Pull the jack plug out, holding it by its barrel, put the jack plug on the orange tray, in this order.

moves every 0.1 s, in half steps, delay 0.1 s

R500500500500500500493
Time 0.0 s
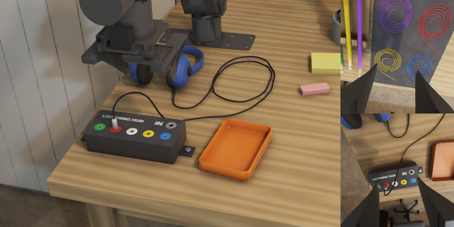C535 R482614439501600501595499468075 L622616393499600501595501469075

R489500495500506500500
R476500489498514500484
R457502479496526500500
R438504467494538501491
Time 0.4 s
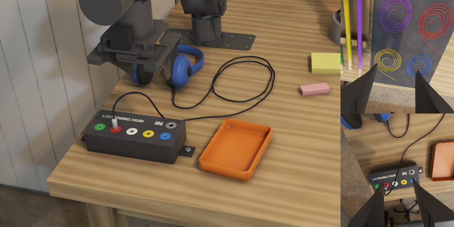C535 R481614439501600500594499466057 L622616393499600501595501469075

R427510461494546501500
R424516459496552498496
R435536464500554496500
R448560472502552496500
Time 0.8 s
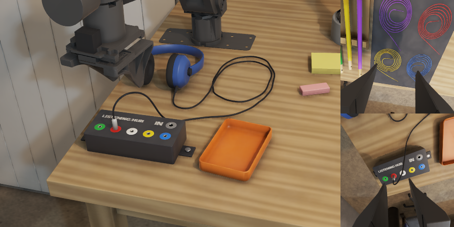C535 R471615434499600496586499449044 L622616393499600501595501469075

R465582480505546493500
R480598484
R490598485503526496500
R497592490
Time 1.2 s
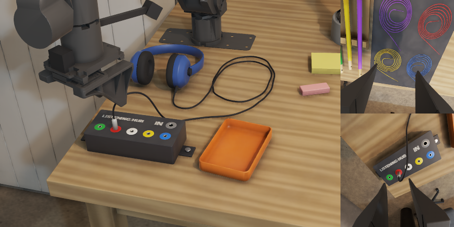C535 R467623432500600498577499436044 L622616393499600501595501469075

R499574490
R497550490498508498500
hold
hold
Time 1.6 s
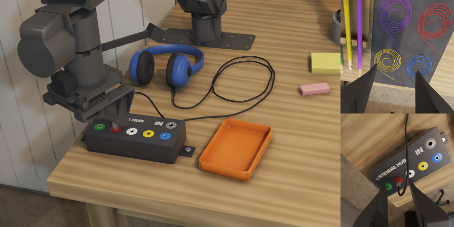C535 R467630432501600499576499436044 L622616393499600501595501469075

R498520496500504498489
R500522498
R500528500500504496485
R502530500
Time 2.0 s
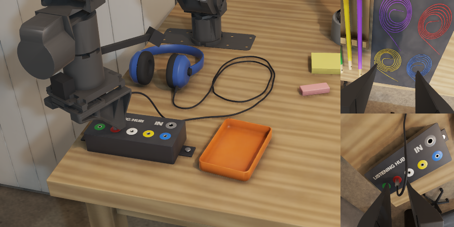C535 R466630431500600498574498433023 L622616393499600501595501469075

R502532502
R502528502
hold
hold
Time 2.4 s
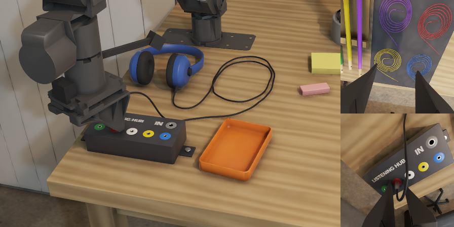C535 R466632431501600497574498433022 L622616393499600501595501469075

R500518500502504496478
hold
hold
hold
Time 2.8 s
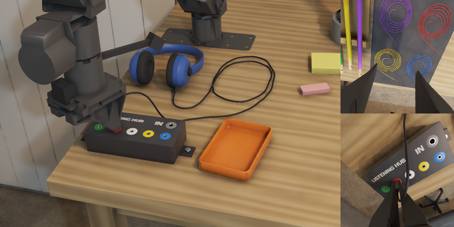C535 R466633431501600497574497433007 L622616393499600501595501469075

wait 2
R502498504
R505480505500502498500
R505464507
R505448507498502498500
R505434507494502501500
R505418509
R505400509490502501500
R505386511
R507388511488502503500
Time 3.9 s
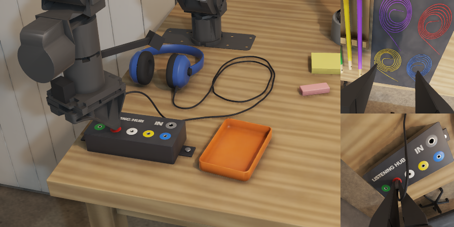C535 R466630431501600497574498433007 L622616393499600501595501469075

hold
hold
R505468511
hold
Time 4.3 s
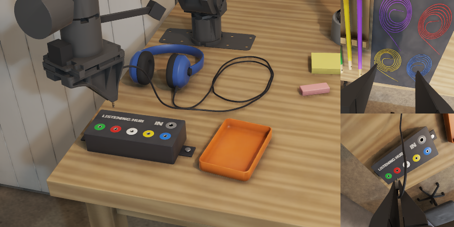C535 R467619432499600493574496433007 L622616393499600501595501469075

hold
R500486502498502498500
hold
R506486499496502500500
R525486493490496503500
R551486486485490508500
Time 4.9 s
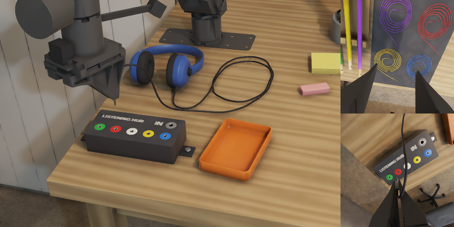C535 R467619433499600494574496433007 L622616393499600501595501469075

R584484476475482513500
R613482466468476520500
R629482452461470525500
R632486446455470528500
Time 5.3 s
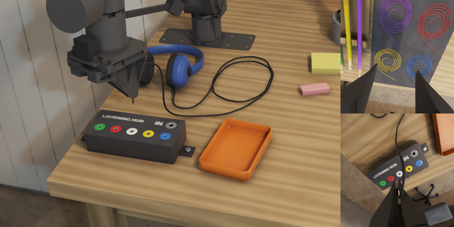C535 R480619432496599487581495442007 L622616393499600501595501469075

R628492442453472530500
R626502442453476528500
R624516443455478528500
R618532443457480525500
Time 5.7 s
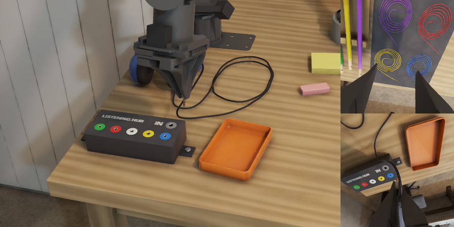C535 R497619428491596473589496455007 L622616393499600501595501469075

R595552450462486521500
R567564456468492516500
R534564464
R512552466
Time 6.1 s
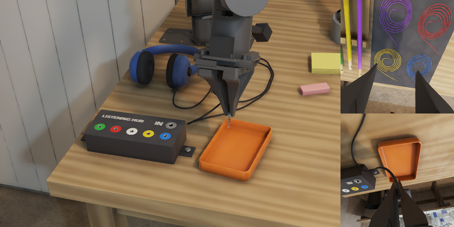C535 R513628425487591460594499466007 L622616393499600501595501469075

R500534470
hold
hold
hold
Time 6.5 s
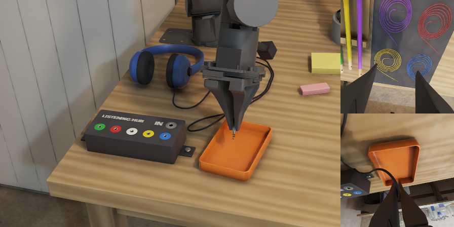C535 R513631421486588454594497466007 L622616393499600501595501469075

hold
hold
R494530501
R490544499
R486554500
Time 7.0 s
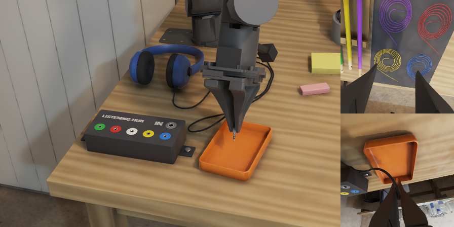C535 R513631420485587453594497465007 L622616393499600501595501469075

R486562500
R488556499
R490546497
hold
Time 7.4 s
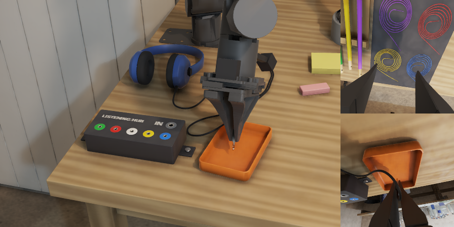C535 R512637421485587454593497464007 L622616393499600501595501469075

hold
hold
R494518501
hold
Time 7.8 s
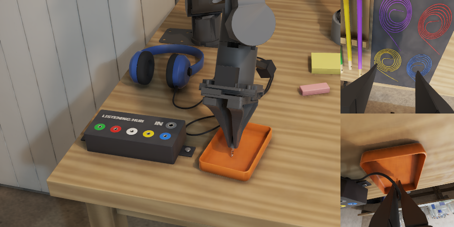C535 R512638420485587453593497464007 L622616393499600501595501469075

R495520505502500502531
hold
hold
hold
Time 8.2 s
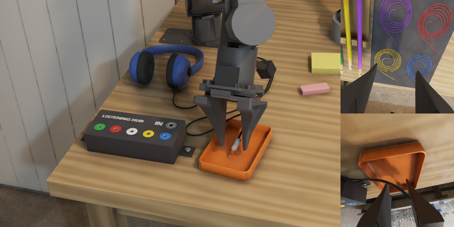C535 R512638419485587452593497464038 L622616393499600501595501469075

R495508507504500502500
R493478507510500499500
R493442507516500496500
R495398507523500493500
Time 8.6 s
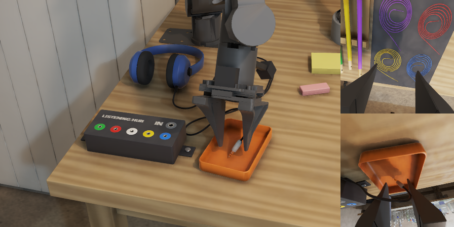C535 R512638420485587452593497464038 L622616393499600501595501469075

R496362500527500491500
R499358506529500490500
R499386526533498490500
R498438547
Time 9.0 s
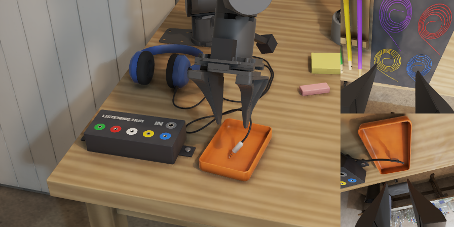C535 R511618414487588454593494464038 L622616393499600501595501469075

hold
hold
hold
hold
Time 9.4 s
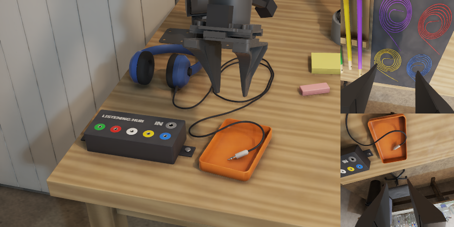C535 R511613419489593464593496463038 L622616393499600501595501469075

hold
R498502502506498499500
R498502498
hold
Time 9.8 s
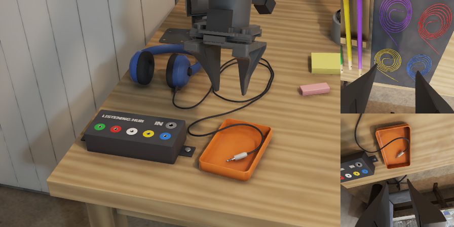C535 R511613421490594467593498464038 L622616393499600501595501469075

hold
hold
hold
hold
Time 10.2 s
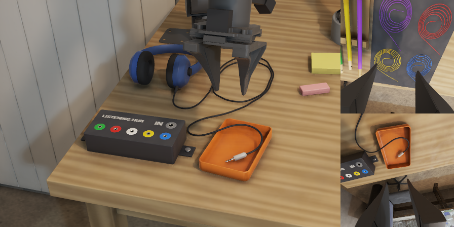C535 R511613421489594467593498464038 L622616393499600501595501469075

hold
hold
hold
hold
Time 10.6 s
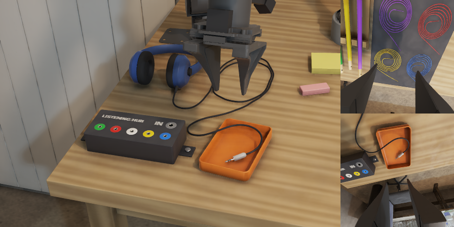C535 R511613421489594467593498464038 L622616393499600501595501469075

hold
hold
hold
hold
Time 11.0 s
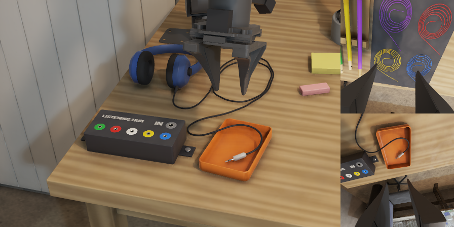C535 R511613421489594467593498464038 L622616393499600501595501469075

done
